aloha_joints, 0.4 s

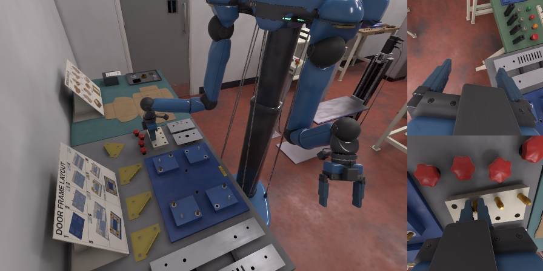R joints 43 0 98 0 -99 -13, 342 -460 42, 0 0 -100, -50 -86 1, 13. L joints 37 -3 141 1 -103 -1, 394 446 287, 48 34 -81, 57 -82 0, 94. Torso joints 804. Base. Camera 956 311 861, -63 -43 -64, -58 81 3
[0.645, -0.045, 2.467, 0.021, -1.794, -0.026, 1.00, 0.747, 0.004, 1.716, -0.006, -1.720, -0.222, 0.14, 0.804, 0.000, 0.000, 0.000]

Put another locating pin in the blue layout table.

[0.645, -0.045, 2.467, 0.021, -1.793, -0.026, 1.00, 0.748, 0.004, 1.732, -0.006, -1.735, -0.223, 0.00, 0.804, 0.000, 0.000, 0.000]
